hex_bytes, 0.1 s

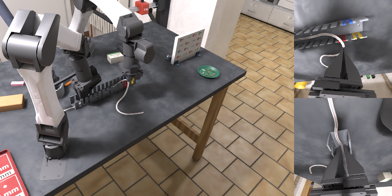R -210 630 706, 15 98 13, -67 0 74, 9. L -35 592 811, 2 100 -3, 95 -1 32, 1. Camera 1450, 5 65 76, 100 -8 0

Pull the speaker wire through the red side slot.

7E77FC7B3800800800E1780D7FA825804808800FFF
